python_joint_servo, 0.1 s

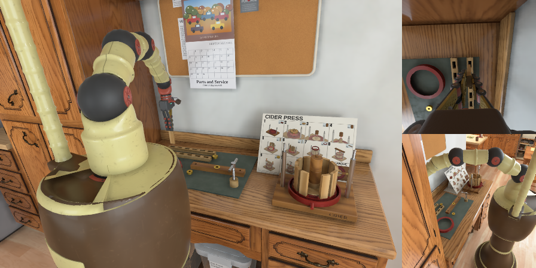R joints -31 61 20 45 0 53 -68, 712 404 164, 0 0 -100, 99 15 0, 11. Torso joints 415. Base. Camera -343 -541 699, 76 52 -39, 53 -84 -9
arm.servo_j([-0.532, 1.066, 0.344, 0.793, 0.004, 0.925, -1.188])
arm.gripper.move(0.011)
torso.move(0.415)
base.move(0.000, 0.000, 0.000)

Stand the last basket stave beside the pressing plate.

arm.servo_j([-0.495, 0.924, 0.408, 0.923, 0.010, 0.883, -1.229])
arm.gripper.move(0.007)
